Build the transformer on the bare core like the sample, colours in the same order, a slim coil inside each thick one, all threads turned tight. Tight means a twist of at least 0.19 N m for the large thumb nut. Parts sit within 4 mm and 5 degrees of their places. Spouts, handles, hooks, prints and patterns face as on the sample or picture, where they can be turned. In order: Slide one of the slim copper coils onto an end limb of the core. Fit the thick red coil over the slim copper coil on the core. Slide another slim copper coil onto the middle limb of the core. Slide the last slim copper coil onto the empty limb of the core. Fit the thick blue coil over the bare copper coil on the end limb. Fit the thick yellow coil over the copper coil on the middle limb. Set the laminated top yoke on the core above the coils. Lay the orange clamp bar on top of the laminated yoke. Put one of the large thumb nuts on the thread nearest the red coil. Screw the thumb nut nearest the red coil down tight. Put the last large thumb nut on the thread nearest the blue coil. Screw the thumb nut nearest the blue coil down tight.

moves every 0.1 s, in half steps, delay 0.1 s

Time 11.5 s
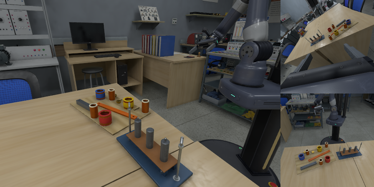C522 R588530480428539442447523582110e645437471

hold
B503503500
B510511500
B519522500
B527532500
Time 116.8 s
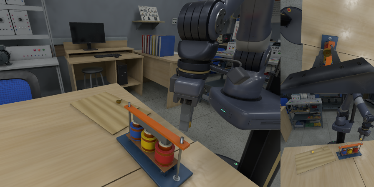C522 R530556328500600500453500412026e582449376

R505510498500448500500
R502502501500412500500
R501498503500394500500
R501498503500390500500
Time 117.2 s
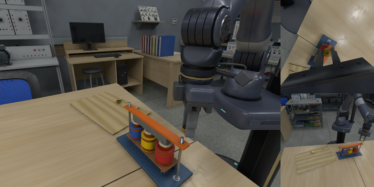C522 R531558327500600500498500400026e581450375

R501498503500390500500
R499498502500390500500
R499498502500390500500
R501498503500390500500
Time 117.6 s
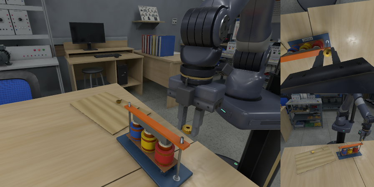C522 R531558327500600500573500431026e581450375

R502498501500388500500
R502498501500390500500
R501498503499388502500
R501498503499390502500
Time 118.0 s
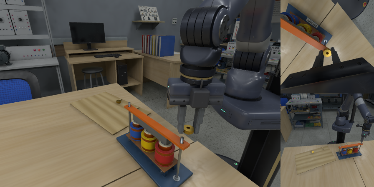C522 R531558327500600500600500509026e581451374

R501498503500392500500
R502498501500388500500
R502498501500390500500
R501498503499392502500
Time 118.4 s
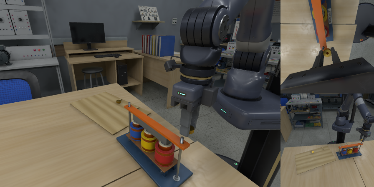C522 R531558327500600500561500579026e581450375

R499500502499388502500
R501498503500390500500
R502498501500392500500
R502498501500400500500
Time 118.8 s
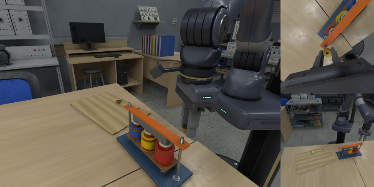C522 R531558327500600500483500599026e581450375

R501498503500434500500
hold
hold
hold
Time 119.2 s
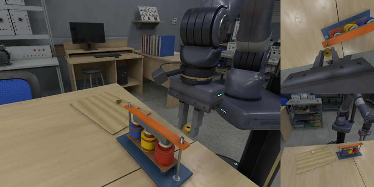C522 R531558327501600500447500585026e581450375

hold
hold
R501498503
hold
R503498503500498500500
hold
R501500503
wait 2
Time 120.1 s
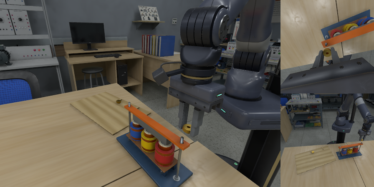C522 R531558327501600500446500584026e581450375

hold
hold
R493500497
R484502493500498500500
R482506492500496500500
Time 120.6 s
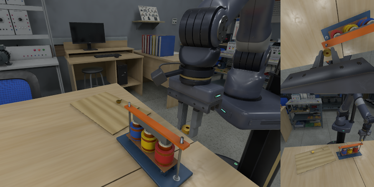C522 R530558327501600500446500584026e581451374

R487506494
R495506498
R499508502
R501510503
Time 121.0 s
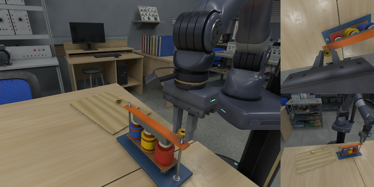C522 R528560325501600500445500583026e578453373

R502508501
R502504501
hold
hold
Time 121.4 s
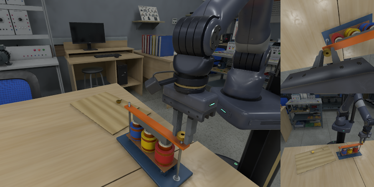C522 R528562325501600500445500583026e578454372

R501502503
R501508503
R501508503
R501506503
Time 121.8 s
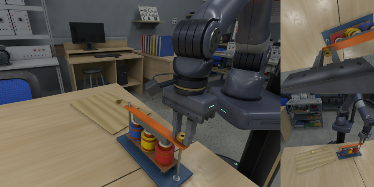C522 R528563325501600500445500583026e577454372

R501502503
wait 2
R501502503500530500500
R501502503500562500500
R501502503500588500500
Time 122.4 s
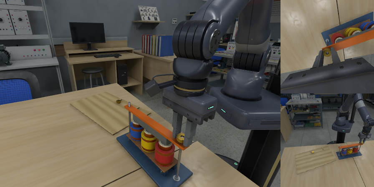C522 R528563325500600500452500588026e577454371

R501502503500602500500
R501502503500612500500
R502502501500612500500
R502502501500612500500
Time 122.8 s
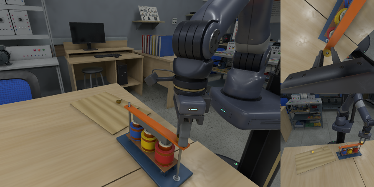C522 R528563325500600500522500598026e577454371

R502502501500610500500
R500502500500614500500
R500502500500612500500
R500502500500612500500
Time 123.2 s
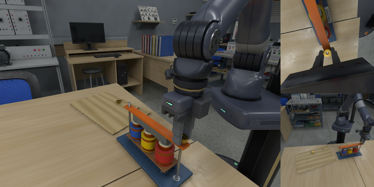C522 R528564326500600500587500549026e577454371

R500502500500610500500
R500502500500612500500
R500502500500614500500
R500502500500612500500
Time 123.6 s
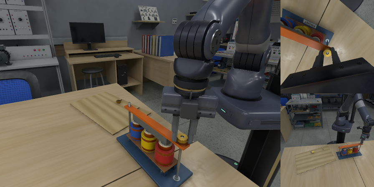C522 R528564326500600500595500469026e577454371

R498502499500612500500
R498502499500614500500
R497502501500612500500
R497502501500612500500
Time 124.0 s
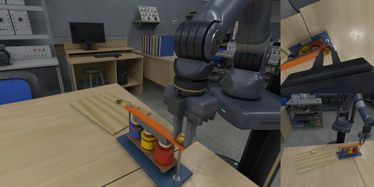C522 R528564326500600501540501408026e577454371

R497502501500614500500
R497502501500610500500
R497502501500610500500
R499502502500612500500
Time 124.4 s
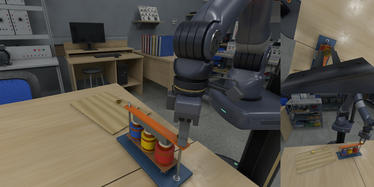C522 R528564325501600501460501408026e577454371

R499502502500612500500
R499502502500612500500
R498502504500612500500
R498502504500612500500
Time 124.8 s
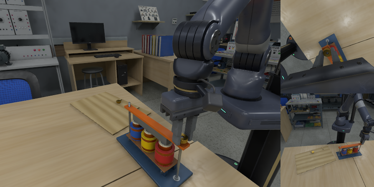C522 R528564325501600500405501468026e577454371

R498502504502610501500
R499500502502596501500
R501500503500574500500
R501500503500544500500
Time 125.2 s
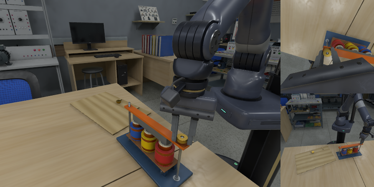C522 R528564325501600500411500545026e577454371

hold
R501500503500502500500
hold
R501500503500496500510
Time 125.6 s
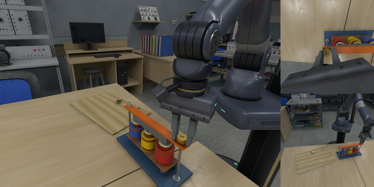C522 R528564325501600500421500561026e577454371

R501500503500470500506
R499500502500440500500
R499500502500414500500
R501498503500398500500
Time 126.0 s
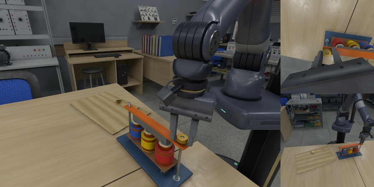C522 R528564325501600500409500542032e577455371

R502498501500392500500
R502498501500390500500
R502498501500388500500
R501498503498390499500
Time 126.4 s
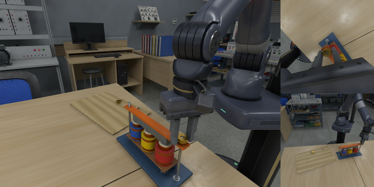C522 R528564325500600501407501464032e577455371

R501498503498390499500
R501498503500390500500
R502498501500390500500
R502500501500390500500
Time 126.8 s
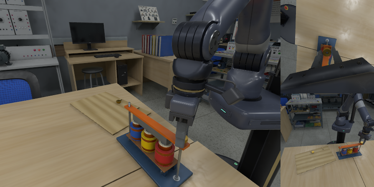C522 R528564325500600501464501407032e577454371

R501500503500388500500
R501498503500390500500
R501498503498390499500
R502498501498388499500
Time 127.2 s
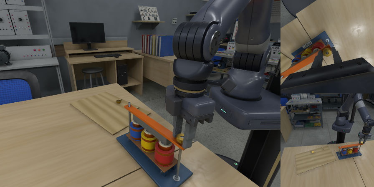C522 R528564325500600501544501410032e577454371

R502498501500390500500
R502498501500388500500
R501498503500390500500
R501498503500388500500
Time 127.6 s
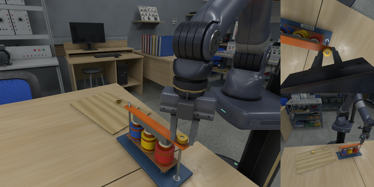C522 R528564325501600500596499473032e577455371

R501498503499390502500
R502500501500390500500
R502498501500388500500
R499498502498390499500
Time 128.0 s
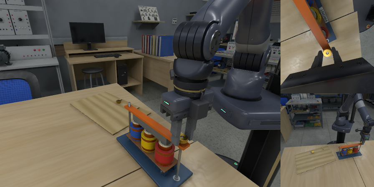C522 R528564325500600501584499554032e577454371

R501498503498390499500
R501498503500392500500
R502498501499390502500
R502498501500392500500
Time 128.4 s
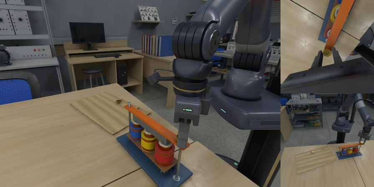C522 R528564325501600500518499598032e577455371

R501498503500406500500
R501500503500430500488
R501500503500486500500
R502498501500544500500
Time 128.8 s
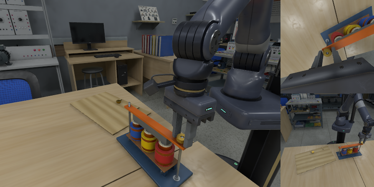C522 R528564325501600501451500587027e577455371

R502498501500584500500
R502498501500602500500
R502498501500610500490
R502498501500610500500
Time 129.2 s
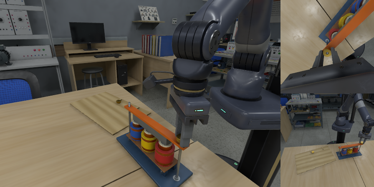C522 R528564325501600501502499600026e577455371

R502498501500612500500
R502498501500610500500
R502498501500612500500
R502498501500610500500
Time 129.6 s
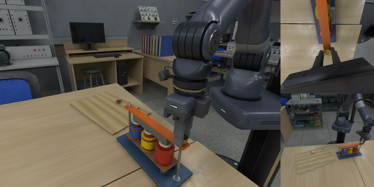C522 R528564326501600500575499566026e577454371

R500498500500612500500
R500498500500610500500
R500498500500610500500
R500498500500610500500
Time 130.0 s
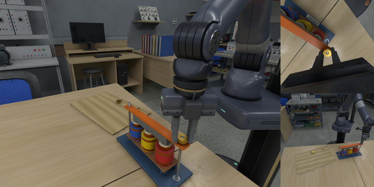C522 R528564326500600500599500488026e577454371

R500498500500612500500
R500498500500612500500
R500498500501612498500
R500498500501612498500
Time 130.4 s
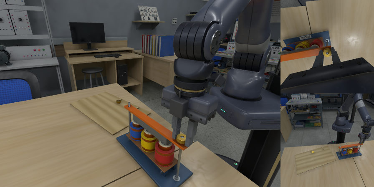C522 R528564326500600500559500419026e577454371

R500498500500610500500
R499498502500612500500
R499498502500610500500
R499498502500612500500
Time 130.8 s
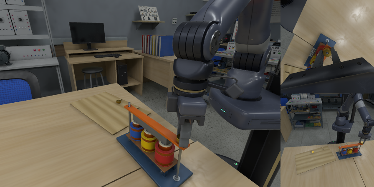C522 R528564325501600500480500402026e577454371

R499498502500612500500
R499498502502612501500
R499498502502612501500
R499498502500610500500
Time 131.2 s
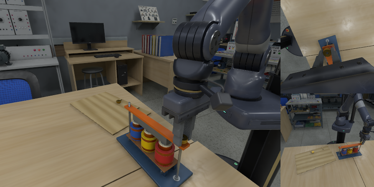C522 R528564325501600500413501450026e577454371

R501498503500610500500
R501498503500610500500
R501498503500596500500
R501498503501576498500
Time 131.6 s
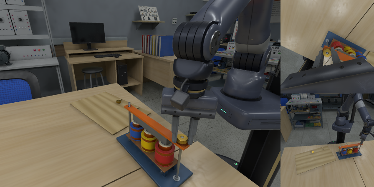C522 R528564325500600500404500529026e577454371

R501498503501544498500
hold
hold
R501498503500500500500
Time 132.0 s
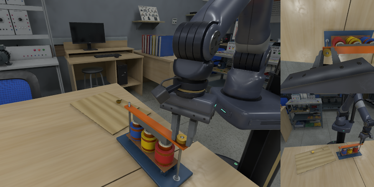C522 R528564325500600500421500561026e577454371

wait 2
R501498503500470500510
R501498503500436500506
R502498501500414500500
R502500501500398500500
